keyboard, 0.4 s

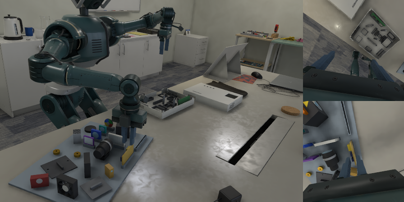R -47 478 746, 0 100 1, 94 0 -34, 18. L 96 293 1446, 0 100 0, -29 0 -96, 110. Base. Camera 578, 3 40 92, 100 -7 0

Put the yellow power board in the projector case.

R> f36 w1
